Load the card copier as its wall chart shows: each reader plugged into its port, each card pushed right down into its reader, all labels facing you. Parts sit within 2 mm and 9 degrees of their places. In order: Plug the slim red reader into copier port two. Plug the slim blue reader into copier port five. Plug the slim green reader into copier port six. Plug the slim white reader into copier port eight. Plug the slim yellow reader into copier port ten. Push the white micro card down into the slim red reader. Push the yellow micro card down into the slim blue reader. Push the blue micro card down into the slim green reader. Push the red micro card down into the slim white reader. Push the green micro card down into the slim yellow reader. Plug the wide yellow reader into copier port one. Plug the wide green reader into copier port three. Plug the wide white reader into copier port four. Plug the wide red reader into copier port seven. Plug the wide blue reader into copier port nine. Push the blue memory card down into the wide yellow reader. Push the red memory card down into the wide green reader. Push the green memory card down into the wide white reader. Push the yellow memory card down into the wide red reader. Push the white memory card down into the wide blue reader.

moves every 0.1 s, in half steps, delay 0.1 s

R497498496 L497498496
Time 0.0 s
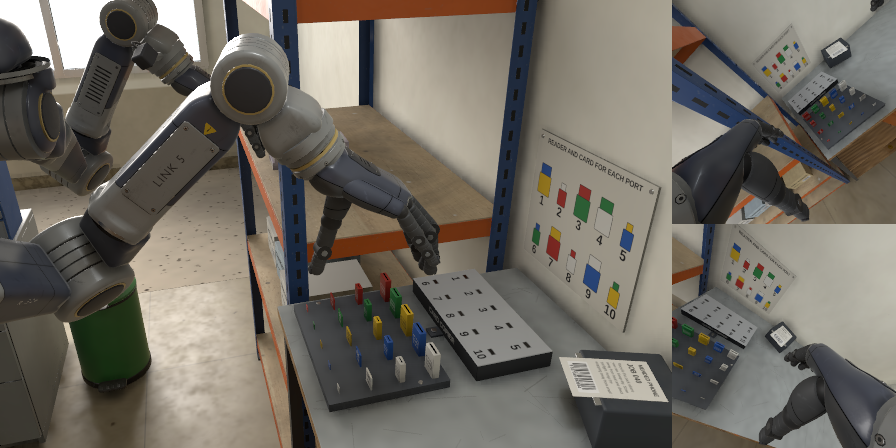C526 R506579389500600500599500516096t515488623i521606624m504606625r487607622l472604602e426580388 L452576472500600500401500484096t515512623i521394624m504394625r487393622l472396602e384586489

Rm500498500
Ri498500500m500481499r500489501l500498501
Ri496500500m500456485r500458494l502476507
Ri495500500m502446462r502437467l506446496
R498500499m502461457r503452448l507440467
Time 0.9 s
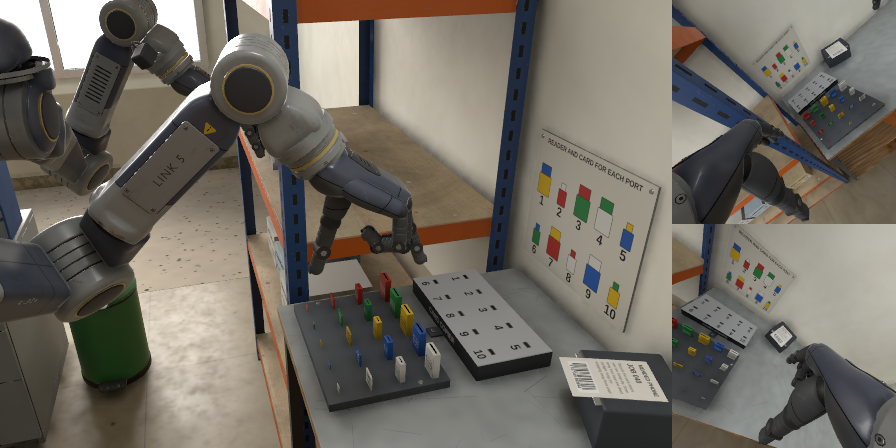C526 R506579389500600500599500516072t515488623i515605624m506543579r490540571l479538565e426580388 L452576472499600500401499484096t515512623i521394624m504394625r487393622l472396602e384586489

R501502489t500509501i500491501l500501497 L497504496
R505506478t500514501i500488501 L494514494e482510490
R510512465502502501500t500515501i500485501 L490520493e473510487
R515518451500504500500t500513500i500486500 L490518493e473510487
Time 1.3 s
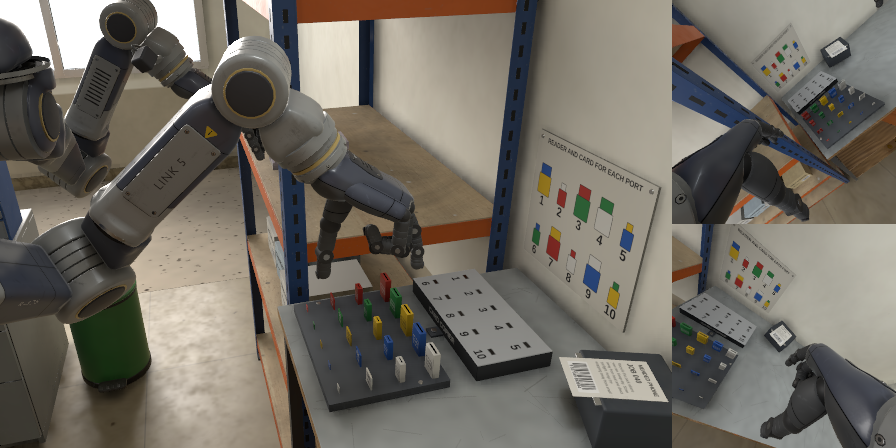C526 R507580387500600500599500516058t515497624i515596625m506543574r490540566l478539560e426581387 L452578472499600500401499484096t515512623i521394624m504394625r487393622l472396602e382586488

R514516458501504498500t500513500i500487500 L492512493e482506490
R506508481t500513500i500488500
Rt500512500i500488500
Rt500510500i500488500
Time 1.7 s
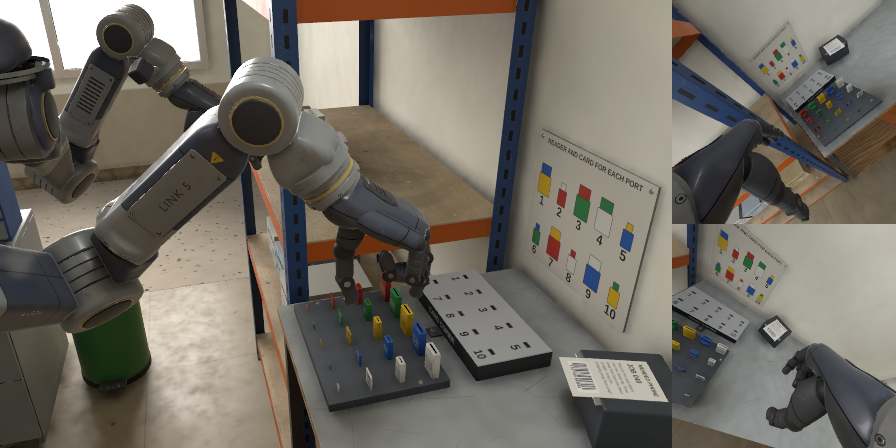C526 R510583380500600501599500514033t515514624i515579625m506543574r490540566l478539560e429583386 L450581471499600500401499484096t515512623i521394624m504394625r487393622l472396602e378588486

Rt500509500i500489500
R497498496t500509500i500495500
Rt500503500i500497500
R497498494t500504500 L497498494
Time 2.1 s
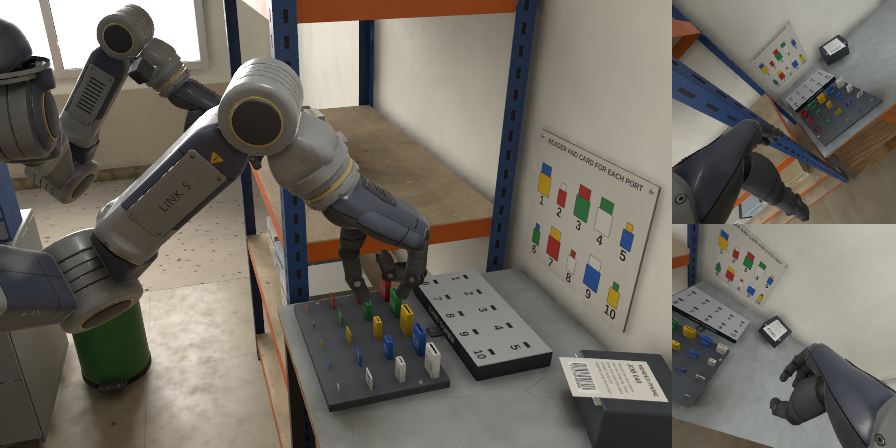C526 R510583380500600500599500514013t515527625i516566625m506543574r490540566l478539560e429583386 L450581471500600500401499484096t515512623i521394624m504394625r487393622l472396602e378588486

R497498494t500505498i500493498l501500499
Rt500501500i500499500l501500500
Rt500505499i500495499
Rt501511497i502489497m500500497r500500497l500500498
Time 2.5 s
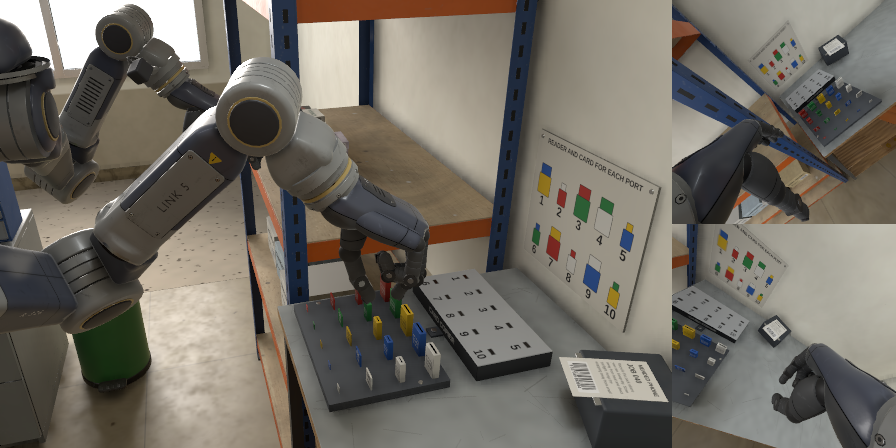C526 R510583379500600500599500514007t515531624i516562625m506543574r490540566l479539559e429583386 L450581470499600500401499484096t515512623i521394624m504394625r487393622l472396602e378588486

Rt500499500i500502500m500500501r500501500l500499500
R500498496i499507502m500500501r500500501l500500501
R506496489501502498500t499493502
R518496480500506496500e523510487
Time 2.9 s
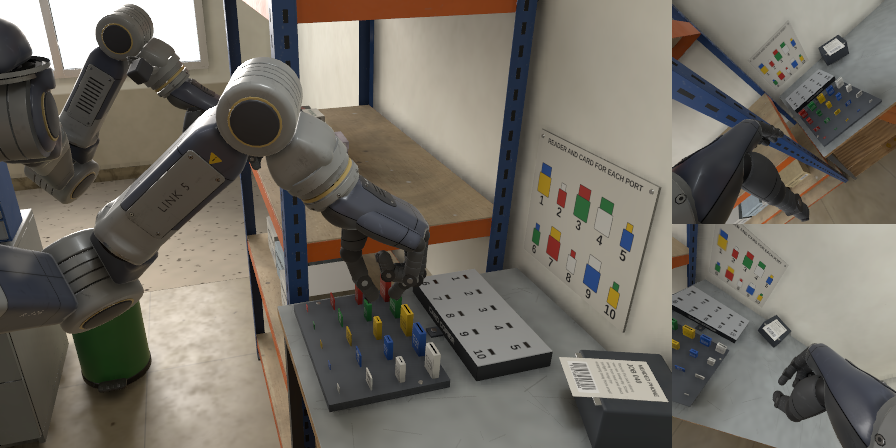C526 R510583379500600500599500514005t515532623i516561625m506543574r490540566l479539559e429583386 L450581470499600500401499484096t515512623i521394624m504394625r487393622l472396602e378588486

R528496470499508493500e536522476
R535498460500508491500e545526468
R541498450500508491500e551528461
R545500442500510491500e554532452
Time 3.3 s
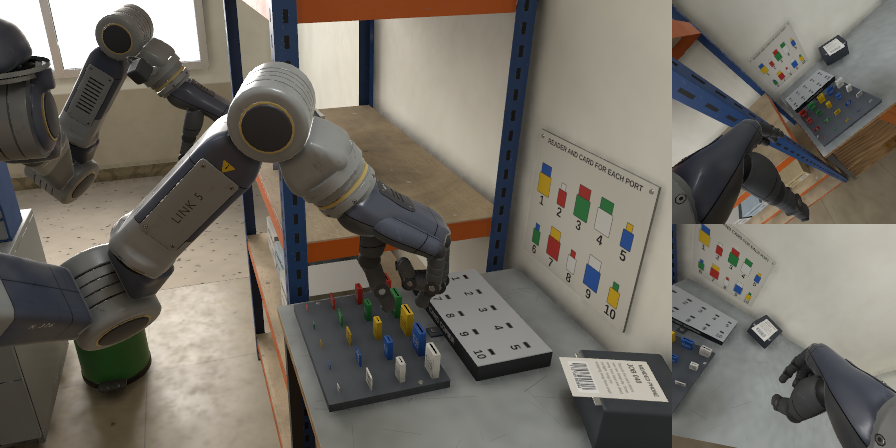C526 R516582373505600500600495509009t515529624i516564626m506543574r490540566l479539560e436587381 L450581470499600500401499484096t515512623i521394624m504394625r487393622l472396602e378588486

R544506435500512491500e556536439
R542514427499512493500e552540430
R539520424498510495500e546542425
R533526422497510496500e540540419
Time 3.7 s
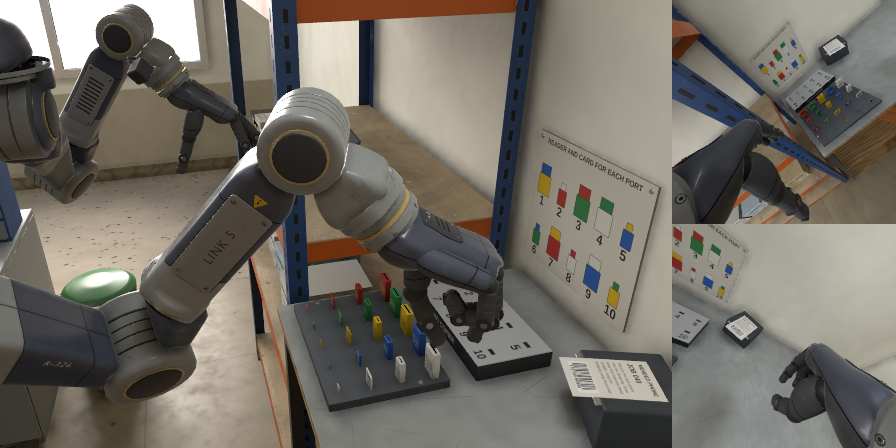C526 R526584359511599498599489500009t515529624i516564626m506543574r490540566l479539560e448594368 L450581470500600500401499484096t515512623i521394624m504394625r487393622l472396602e378588486

R524534422498508499500e530540416
R516542424501508503500e518538417
R510546428502508505500e509534421
R502546433502508508500e502530426
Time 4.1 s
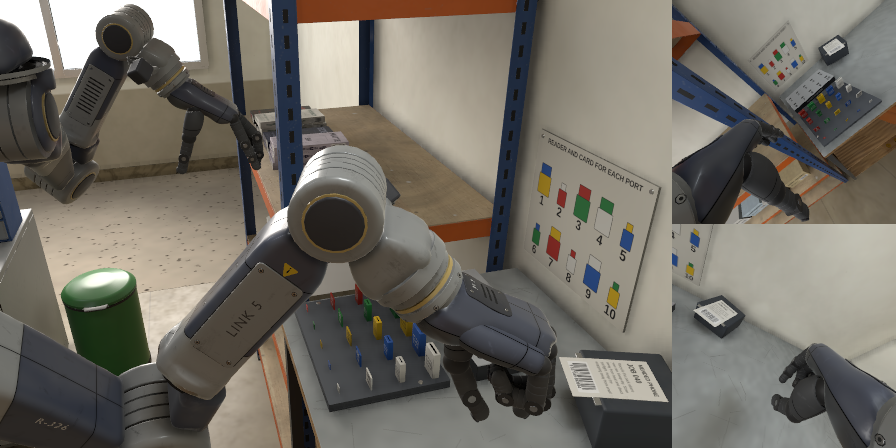C526 R532591343510599496599489494009t515529624i516564626m506543574r490540566l479539560e454603350 L450581470499600500401499484096t515512623i521394624m504394625r487393622l472396602e378588486

R496546441502506508500e495526434
R491544450502504508500e489522444
R491538459505504507500e490518456
R490530467503504506500e490514467
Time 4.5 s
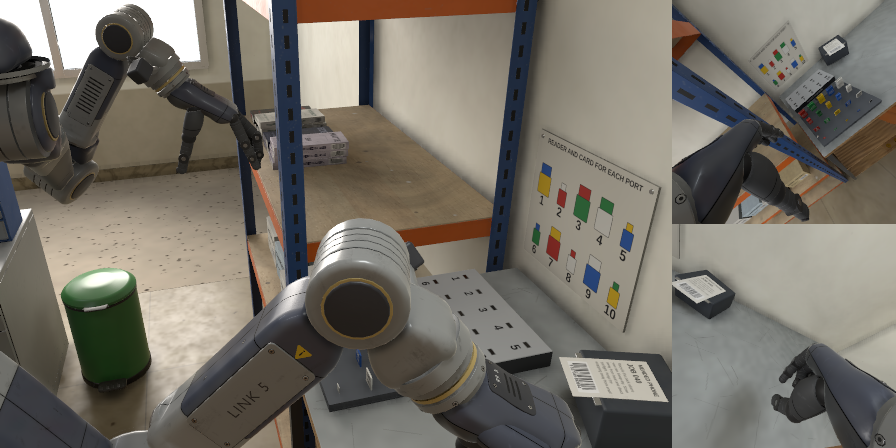C526 R532602330504600497599496489009t515529624i516564626m506543574r490540566l479539560e453609335 L450581470499600500401499484096t515512623i521394624m504394625r487393622l472396602e378588486

R492522477503504504500e492508477
R495512488e496504486
R497502494502500501500
R496500498
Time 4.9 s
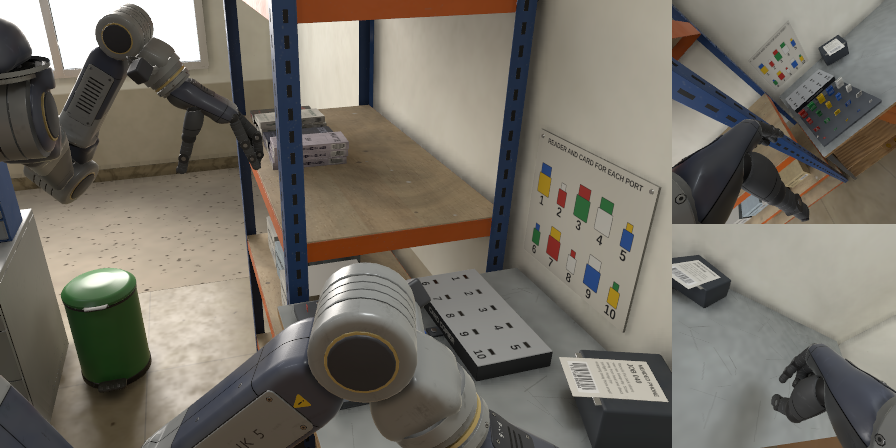C526 R530607325500600500599500486009t515529624i516564626m506543574r490540566l479539560e451611330 L450581470499600500401499484096t515512623i521394624m504394625r487393622l472396602e378588486

R498498499500500500500
hold
B500501501
B502506509
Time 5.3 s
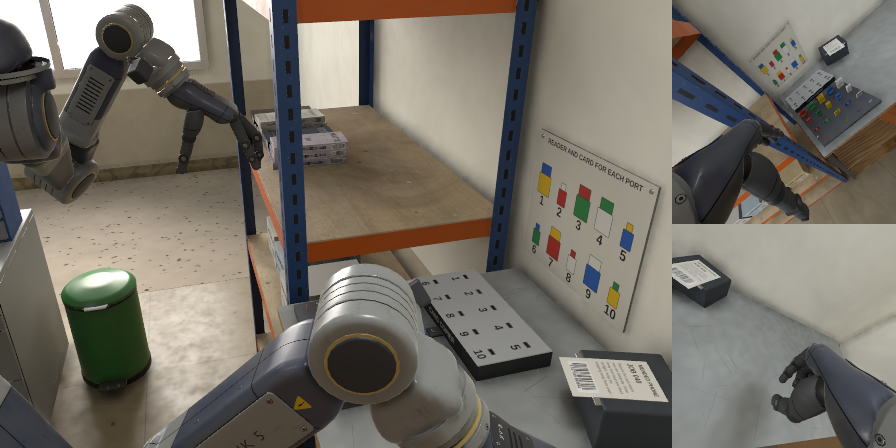C526 R530607325500600500599500486009t515529624i516564626m506543574r490540566l479539560e451611330 L450581470499600500401499484096t515512623i521394624m504394625r487393622l472396602e378588486

B505517524
B507529540
B509539553
B511546562
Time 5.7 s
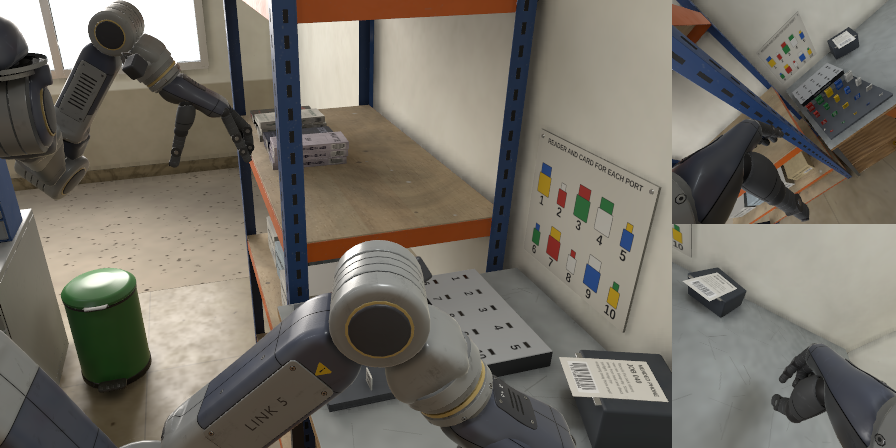C526 R534607340500600501600500493009t515529624i516564626m506543574r490540566l479539560e455611342 L444580480499600501403499477096t515512623i521394624m504394625r487393622l472396602e371588493

B511549566
B511548565
B510543560
B508536551
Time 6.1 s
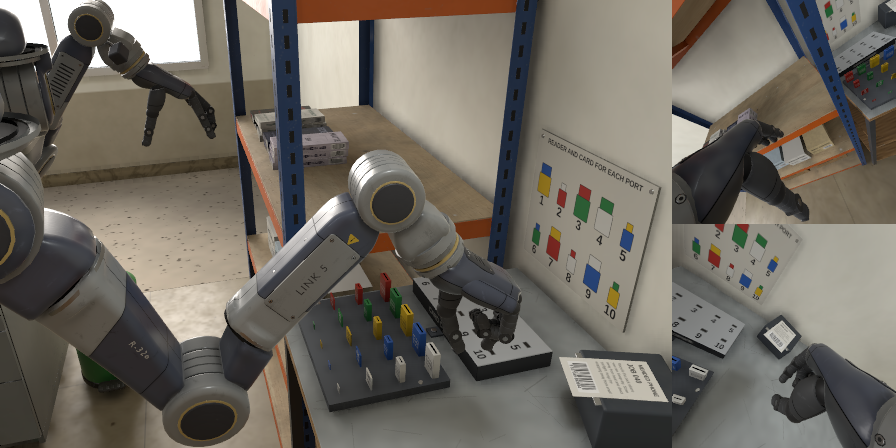C526 R537607395500600500599500513009t515529624i516564626m506543574r490540566l479539560e459611378 L421581514500600499409499459096t515512623i521394624m504394625r487393622l472396602e347588509

B506526537
B504515521
R502502490
hold
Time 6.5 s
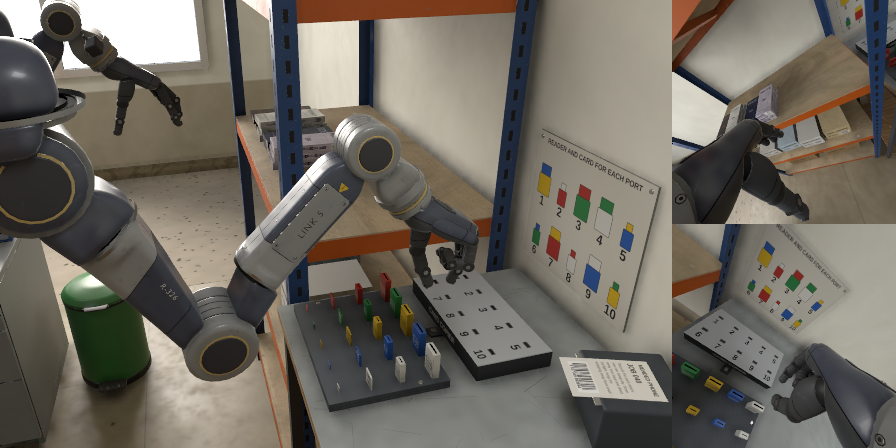C526 R533607425500600499597500525009t515529624i516564626m506543574r490540566l479539560e459611399 L404581530500600499414499448096t515512623i521394624m504394625r487393622l472396602e332588517

hold
hold
hold
hold
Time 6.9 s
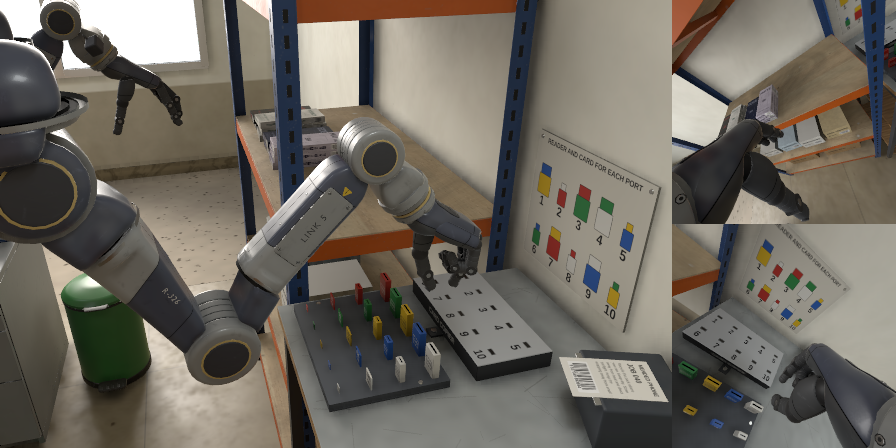C526 R534607423500600500597500524009t515529624i516564626m506543574r490540566l479539560e459611399 L405580528499600500414499448096t515512623i521394624m504394625r487393622l472396602e332588516

hold
hold
hold
E493500
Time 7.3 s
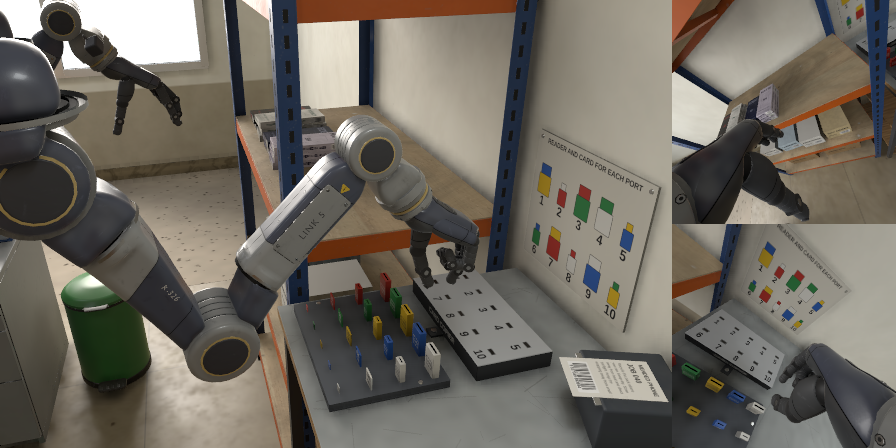C526 R533607424500600500597500525009t515529624i516564626m506543574r490540566l479539560e459611399 L405581529500600499414499448096t515512623i521394624m504394625r487393622l472396602e332588516

E471500
E438500
E407500
E389500
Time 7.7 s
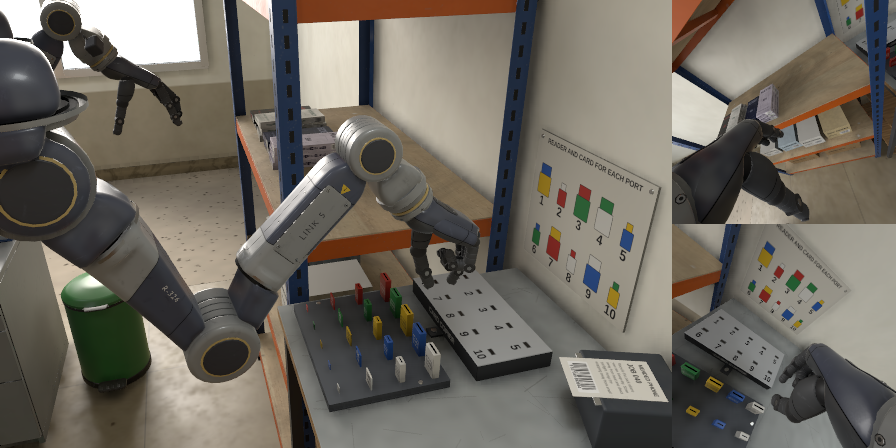C526 R534607424500600500597500525009t515529624i516564626m506543574r490540566l479539560e459611399 L405581529500600499414499448096t515512623i521394624m504394625r487393622l472396602e332588516

E390500
E410500
E444500
hold
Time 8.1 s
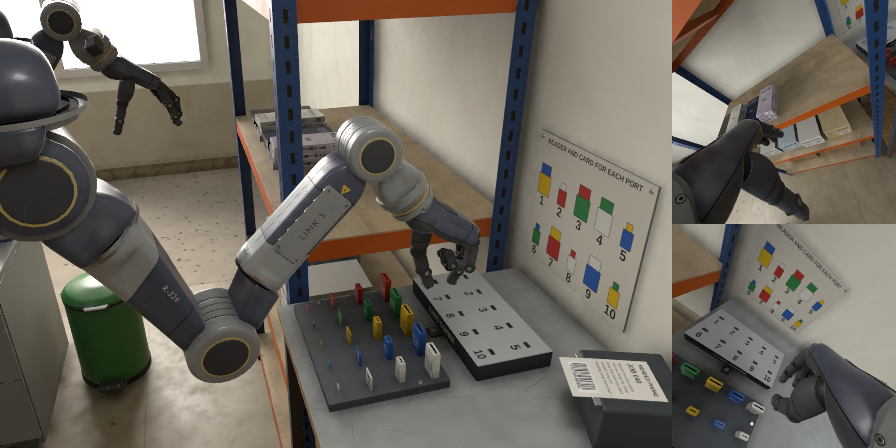C526 R534607424500600500597500525009t515529624i516564626m506543574r490540566l479539560e459611399 L405581529500600499414499448096t515512623i521394624m504394625r487393622l472396602e332588516

hold
hold
hold
hold
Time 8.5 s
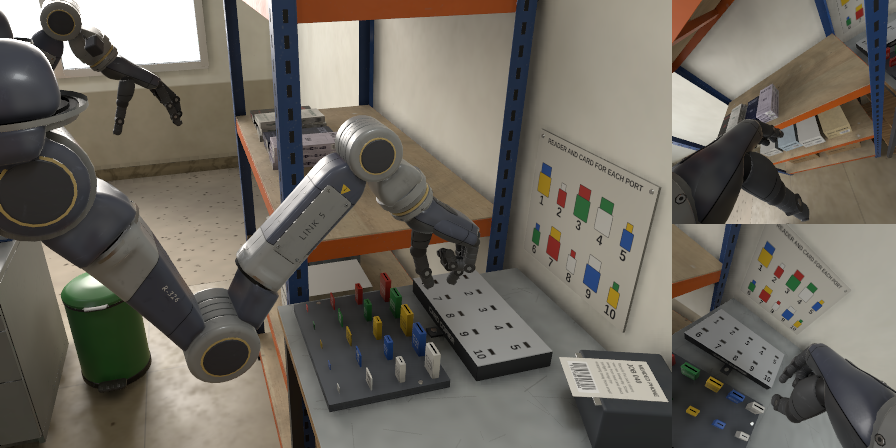C526 R534607424500600500597500525009t515529624i516564626m506543574r490540566l479539560e459611399 L405581529500600499414499448096t515512623i521394624m504394625r487393622l472396602e332588516

hold
R498496502
R495492505
R489496514
R480504524
R471514537502500500500
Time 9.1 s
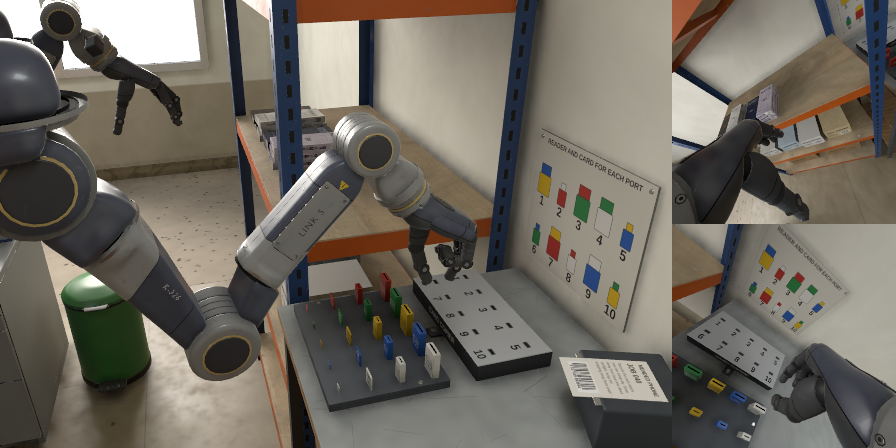C526 R532606426500600500597500525009t515529624i516564626m506543574r490540566l479539560e459611400 L405581529500600500414499448096t515512623i521394624m504394625r487393622l472396602e332588516

R467524548
R461534557502500500500
R458540562504500501500
R457542564
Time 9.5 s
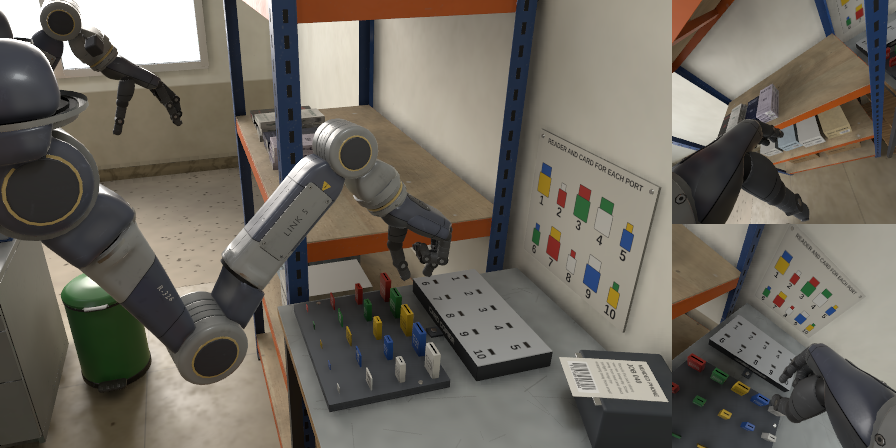C526 R525612437500600501597500525009t515529624i516564626m506543574r490540566l479539560e453614400 L405581529500600499414499448096t515512623i521394624m504394625r487393622l472396602e332588516

R455542564504498501500
R455544564504498501500
R457544564504500501500
R457544564504500501500
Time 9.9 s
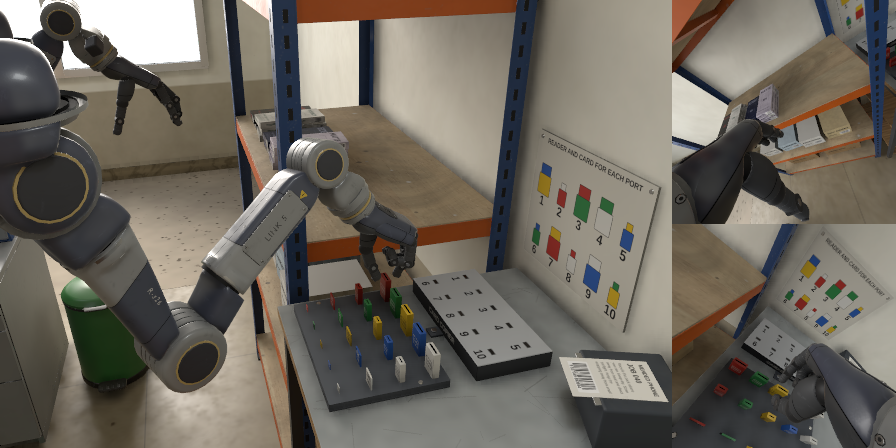C526 R516621452499600504597500526009t515529624i516564626m506543574r490540566l479539560e446616399 L405581529500600499414499448096t515512623i521394624m504394625r487393622l472396602e332588516

R458544558506500501500
R468542542
R480538524
R492530510
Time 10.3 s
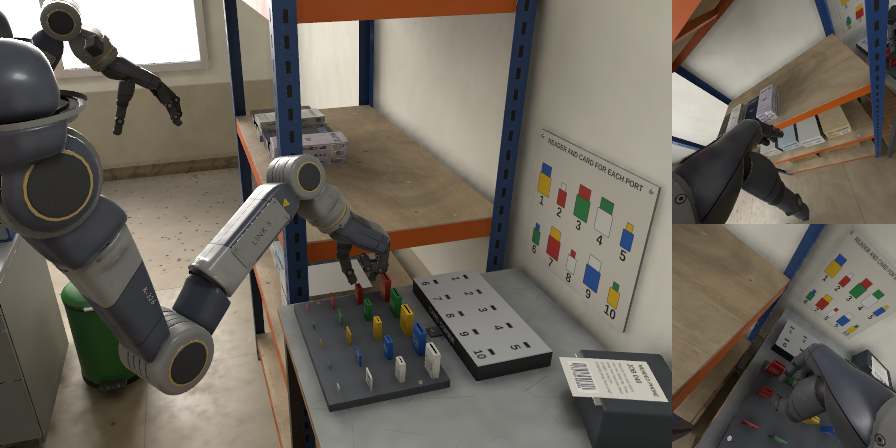C526 R508631465499600506597500525009t515529624i516564626m506543574r490540566l479539560e442618399 L405581529500600499414499448096t515512623i521394624m504394625r487393622l472396602e332588516

R498522502
R500514498
R501506496
R499502496
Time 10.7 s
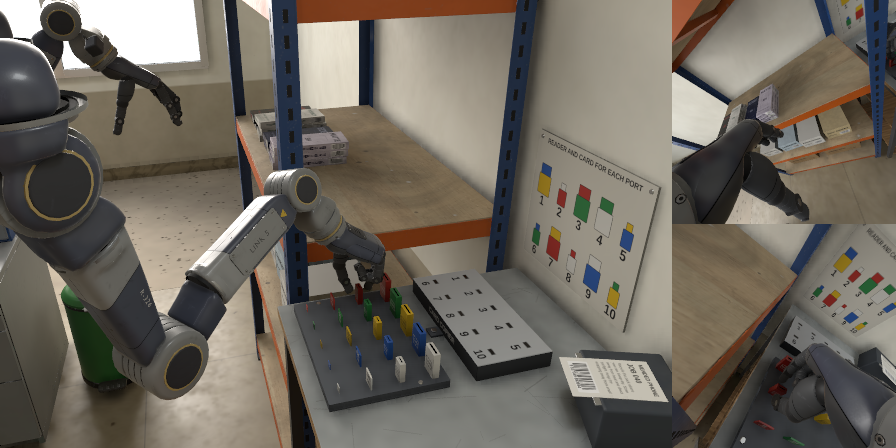C526 R507637467498600507597500525009t515529624i516564626m506543574r490540566l479539560e440618398 L405581529500600499414499448096t515512623i521394624m504394625r487393622l472396602e332588516

hold
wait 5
R500498500
hold
hold
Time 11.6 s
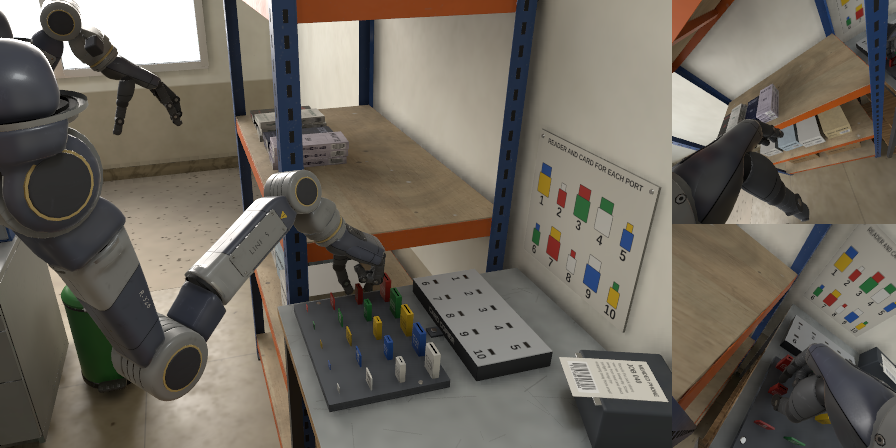C526 R507637467499600507597500525009t515529624i516564626m506543574r490540566l479539560e440618398 L405581529500600499414499448096t515512623i521394624m504394625r487393622l472396602e332588516

hold
Rt500505500i500494500
hold
Rt500505500i500493500
Rt500504500i501493500
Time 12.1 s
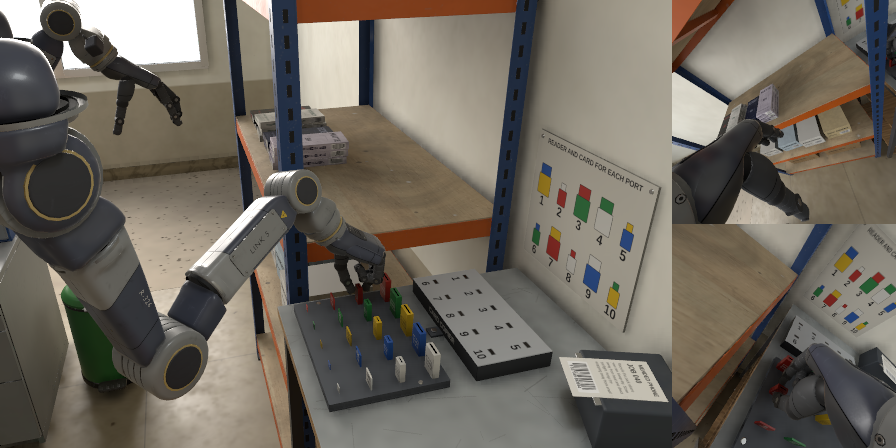C526 R507637467499600507597500525003t515534624i516559626m506543574r490540566l479539560e440618398 L405581529500600499414499448096t515512623i521394624m504394625r487393622l472396602e332588516

Rt500504500i501493500
Rt500501500i501496499
Rt500506498i501493497m500500499r500500499l500500499
Rt501512496i501491496m500500497r500500497l500500497
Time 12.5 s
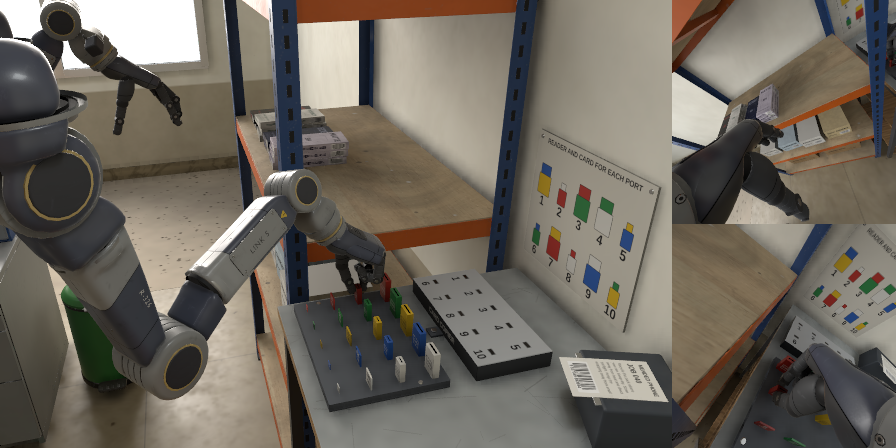C526 R507637467499600507597500525000t515533625i516554626m506543574r490540566l479539560e440618398 L405581529500600499414499448096t515512623i521394624m504394625r487393622l472396602e332588516

R498498498t502515495i502492496m500500497l501500497
R498492498m500500497r500500497
R498480498i502490495m500500497r500500497l501501498
R498466498t501511496m500500497r500500497l500500498
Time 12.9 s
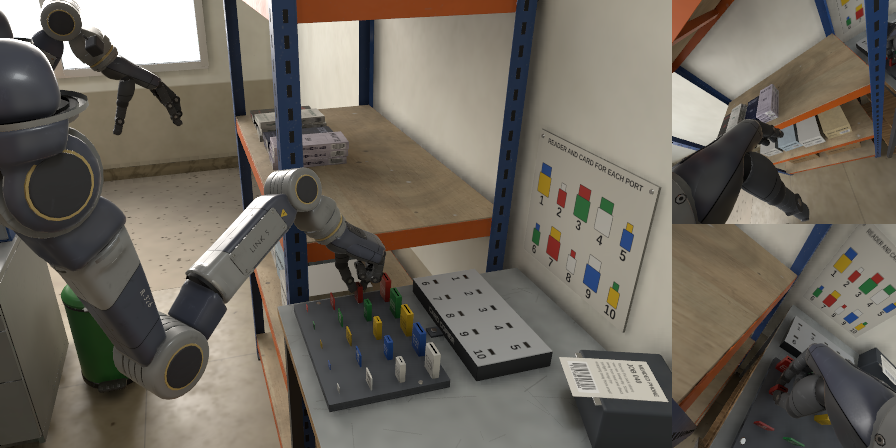C526 R506635467498600506597500525000t515536624i517555626m506543570r490540562l479540556e441618399 L405581529500600499414499448096t515512623i521394624m504394625r487393622l472396602e332588516

R505452497
R513436497m500500497r500500497l500500498
R535434498500502500500
R566446500500502498500t502510497m500500497r500501497l500501498
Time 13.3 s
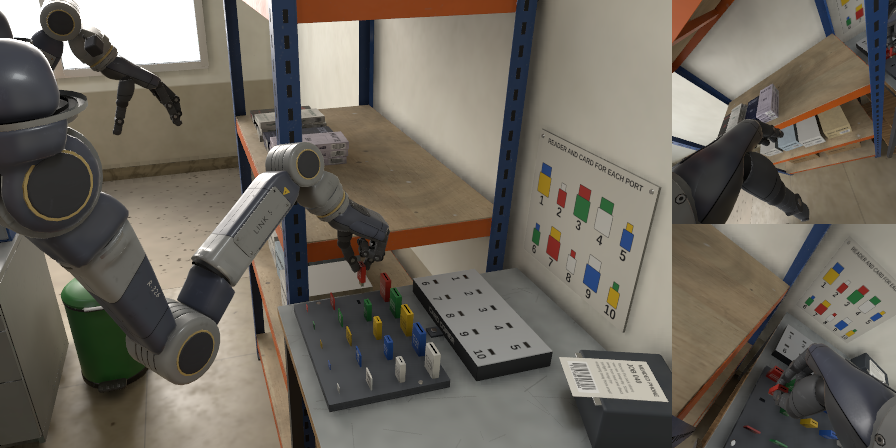C526 R509624467499600507597499525000t515536624i517555626m506544567r491540559l479540554e444616402 L405581529500600499414499448096t515512623i521394624m504394625r487393622l472396602e332588516

R588470501500502498500
R598492499502502498500m500501498l500501498
R601508498502504498500m500501498r499501499
R601516498
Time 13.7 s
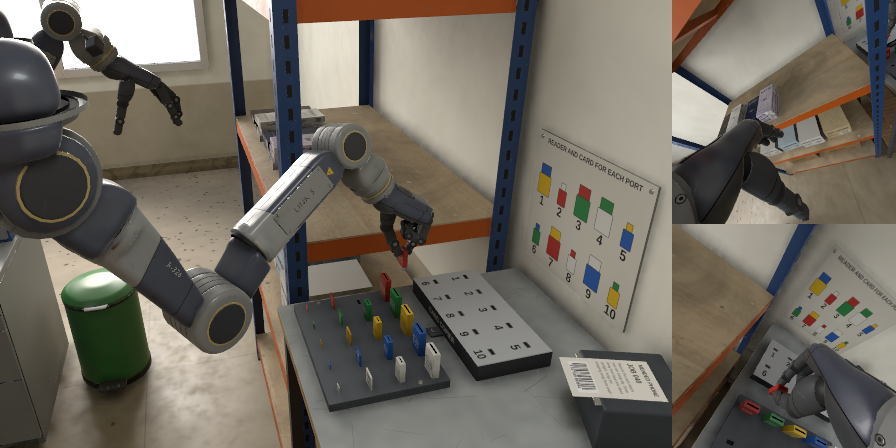C526 R529619467500600507597499523000t515536624i517555626m506544564r491541557l478541552e454609409 L405581529500600499414499448096t515512623i521394624m504394625r487393622l472396602e332588516

R598522499501502496500
R598526499r500502499l500501499
R588526499501504496500
R570522499
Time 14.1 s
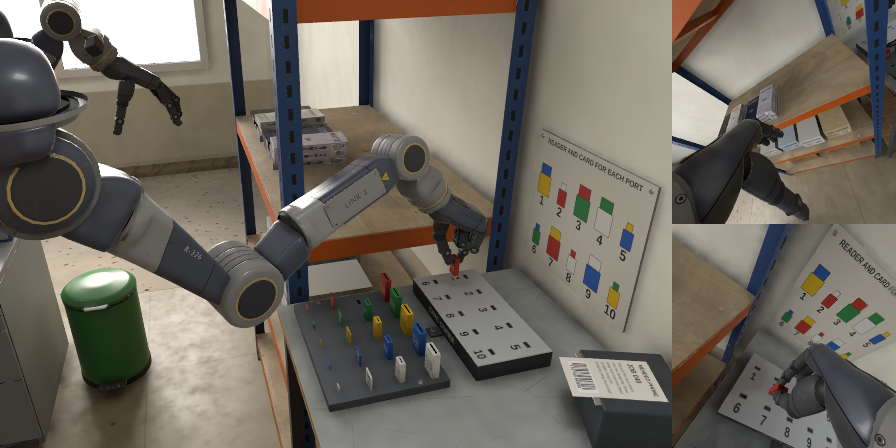C526 R551624468500600507598498522000t515536624i517555626m506545563r490542556l478542551e465601412 L405581529500600500414499448096t515512623i521394624m504394625r487393622l472396602e332588516

R546520498
R523520497
R509518498
R502510498502500498500
